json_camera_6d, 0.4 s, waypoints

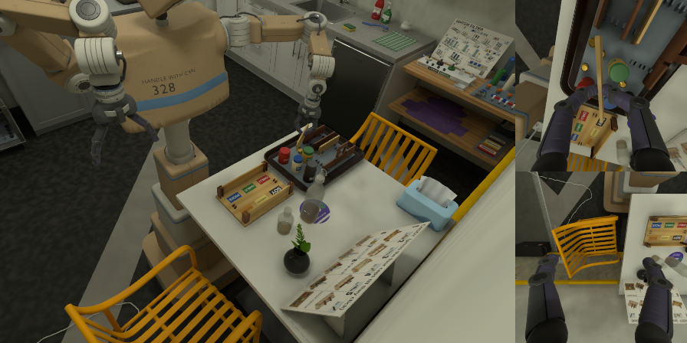R -320 -58 780, -6 69 72, 78 -41 47, 126, tips 0 -74 146, 0 74 147. L 195 -165 1348, -10 68 73, 91 36 -21, 0, tips 0 7 145, 0 -9 146. Base. Camera 1947, 6 -69 -72
{"right": {"position": [-0.320, -0.058, 0.780], "rotation": [-0.621, -0.589, 0.517, 0.781, -0.413, 0.468], "gripper": 0.126, "thumb": [0.000, -0.074, 0.146], "index": [0.000, 0.074, 0.147]}, "left": {"position": [0.195, -0.165, 1.348], "rotation": [0.410, -0.640, 0.650, 0.907, 0.364, -0.212], "gripper": 0.000, "thumb": [0.000, 0.007, 0.145], "index": [0.000, -0.009, 0.146]}, "base": [0.000, 0.000, 0.000]}

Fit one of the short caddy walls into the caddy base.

{"right": {"position": [-0.320, -0.057, 0.780], "rotation": [-0.621, -0.589, 0.517, 0.781, -0.415, 0.466], "gripper": 0.126, "thumb": [0.000, -0.074, 0.146], "index": [0.000, 0.074, 0.147]}, "left": {"position": [0.093, -0.095, 1.260], "rotation": [0.006, -0.719, 0.695, 0.993, 0.089, 0.084], "gripper": 0.000, "thumb": [0.000, -0.017, 0.130], "index": [0.000, 0.028, 0.121]}, "base": [0.000, 0.000, 0.000]}
